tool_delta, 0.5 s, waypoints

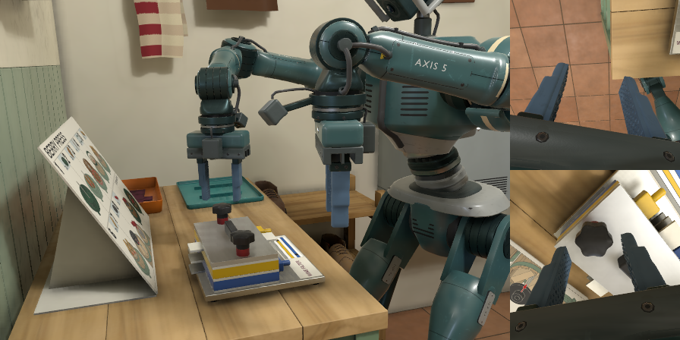R -75 255 894, 0 100 -1, 97 0 -25, 52. L 99 199 604, -1 100 0, 4 0 100, 52. Base. Camera 381, -1 23 97, 100 4 0

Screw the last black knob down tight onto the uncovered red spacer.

R578542449500500499500 L499500499499500500500 B500500500
